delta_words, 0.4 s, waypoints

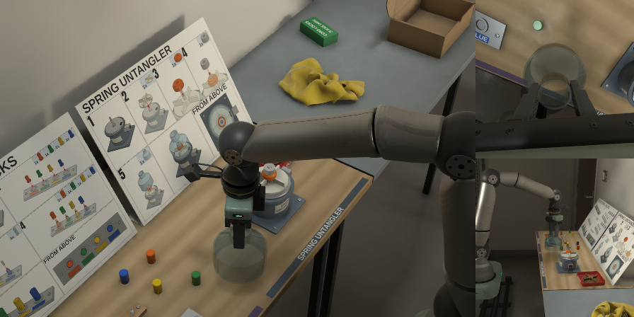R 4 993 873, 0 100 0, 7 0 100, 43. Camera 1125, 0 68 74, 100 0 0

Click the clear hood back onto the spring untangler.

R right 7 up 83 away 21 tipaway 0 close 10
